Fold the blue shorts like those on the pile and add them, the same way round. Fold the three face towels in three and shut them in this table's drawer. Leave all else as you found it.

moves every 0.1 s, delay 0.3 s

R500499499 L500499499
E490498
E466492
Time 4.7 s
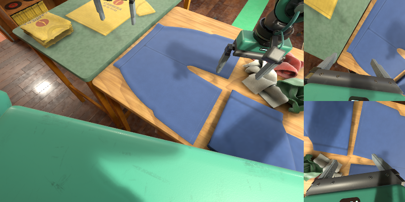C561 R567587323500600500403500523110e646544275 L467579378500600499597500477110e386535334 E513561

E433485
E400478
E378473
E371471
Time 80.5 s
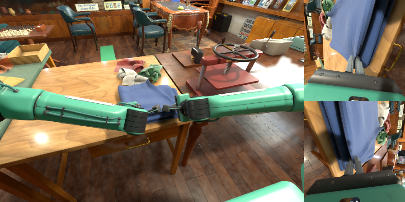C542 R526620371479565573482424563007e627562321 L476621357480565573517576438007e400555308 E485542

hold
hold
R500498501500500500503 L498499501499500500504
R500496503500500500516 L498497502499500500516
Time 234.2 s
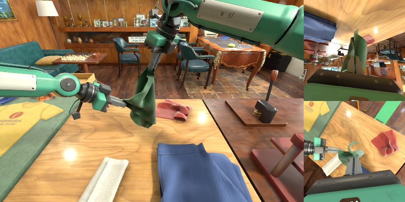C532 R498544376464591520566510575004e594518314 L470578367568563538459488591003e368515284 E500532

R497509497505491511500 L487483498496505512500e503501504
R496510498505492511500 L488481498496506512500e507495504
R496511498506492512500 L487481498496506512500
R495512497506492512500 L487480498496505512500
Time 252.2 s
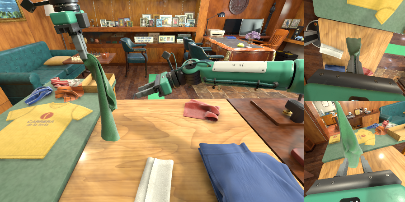C532 R484566370409541506508503600040e610530313 L444533366509599503499497600003e388498288 E500532

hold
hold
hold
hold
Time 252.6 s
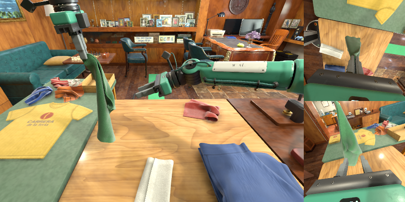C532 R484566370409541506508503600040e610530313 L444533366509599503499497600003e388498288 E500532

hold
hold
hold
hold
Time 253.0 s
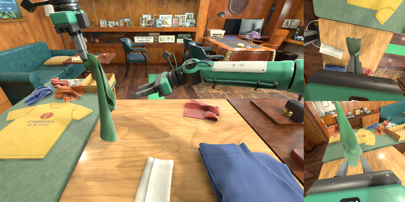C532 R484566370409541506508503600040e610530313 L444533366509599503499497600003e388498288 E500532

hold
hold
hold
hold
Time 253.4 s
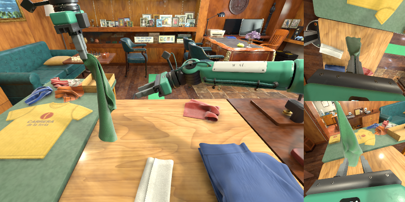C532 R484566370409541506508503600040e610530313 L444533366509599503499497600003e388498288 E500532

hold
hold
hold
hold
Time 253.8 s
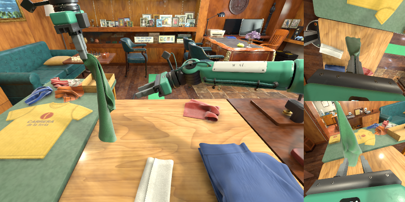C532 R484566370409541506508503600040e610530313 L444533366509599503499497600003e388498288 E500532

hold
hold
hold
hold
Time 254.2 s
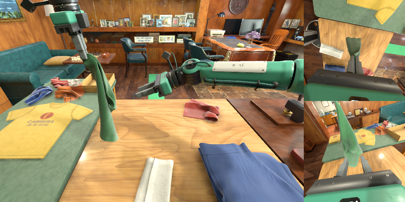C532 R484566370409541506508503600040e610530313 L444533366509599503499497600003e388498288 E500532

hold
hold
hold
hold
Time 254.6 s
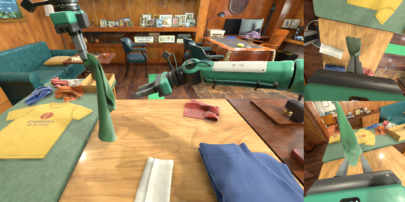C532 R484566370409541506508503600040e610530313 L444533366509599503499497600003e388498288 E500532

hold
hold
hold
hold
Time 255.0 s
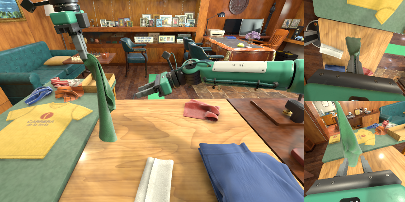C532 R484566370409541506508503600040e610530313 L444533366509599503499497600003e388498288 E500532

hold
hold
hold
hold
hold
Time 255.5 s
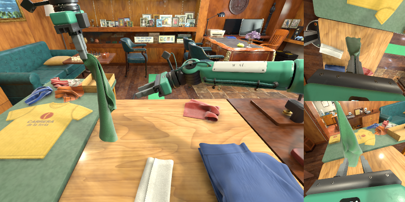C532 R484566370409541506508503600040e610530313 L444533366509599503499497600003e388498288 E500532

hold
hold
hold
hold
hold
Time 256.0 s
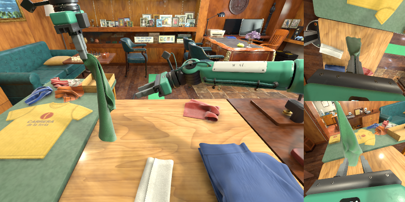C532 R484566370409541506508503600040e610530313 L444533366509599503499497600003e388498288 E500532

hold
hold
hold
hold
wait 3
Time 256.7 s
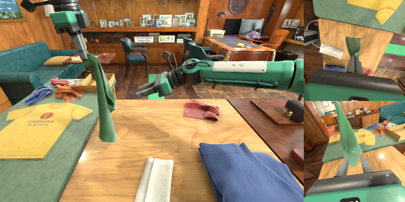C532 R484566370409541506508503600040e610530313 L444533366509599503499497600003e388498288 E500532

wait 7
R499500495501503500500
R497500491503507501495
R494500487504510501500
R493501484505513501493
R491502483506514501500
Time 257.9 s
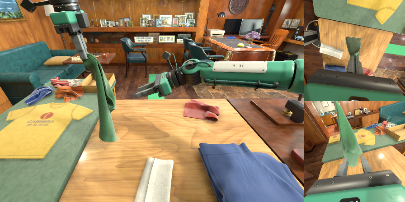C532 R484566369409541510511502599040e611529311 L444533366509599503499497600003e388498288 E500532

R490501485506515501497
R490501488505515502500
R489501490505514502500
R489502491505514501500
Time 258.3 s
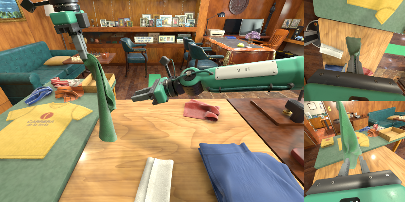C532 R480567363412537530530494595028e607516307 L444533366509600503499497600003e388498288 E500532

R488501493506515501495
R487501494506515501500
R486502494506515501500
R485502495505515501500
